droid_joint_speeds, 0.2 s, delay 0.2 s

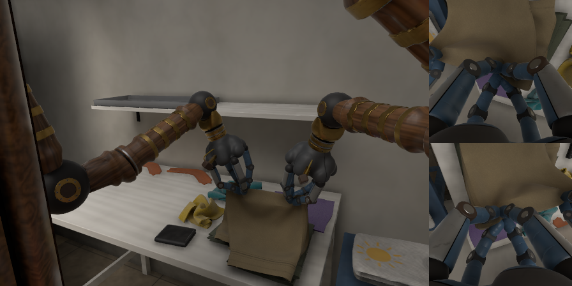R joints 75 51 -105 110 57 -69 -7, 603 -227 184, 19 35 -92, 67 63 38, 8, tips 0 -13 177, 9 -2 180, 0 14 178, -10 6 172. L joints -60 12 41 104 8 -95 -25, 605 -71 185, 20 -35 -92, -66 64 -39, 2, tips 0 14 175, 12 6 178, -1 -7 177, -13 -3 174. Torso joints 569. Base. Camera -162 -383 545, 85 45 -25, 46 -89 -3

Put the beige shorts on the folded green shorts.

[-0.24, -0.04, 0.12, -0.37, 0.08, 0.07, -0.15, 1.00, 0.000, 0.000, 0.000, 0.000, 0.000, 0.000, 0.000, 0.000, 0.000, 0.000, 0.000, 0.000, 0.19, 0.19, 0.00, -0.40, -0.05, 0.12, -0.20, 1.00, 0.000, 0.000, 0.000, 0.000, 0.000, 0.000, 0.000, 0.000, 0.000, 0.000, 0.000, 0.000, 0.000, 0.000, 0.000, 0.00]
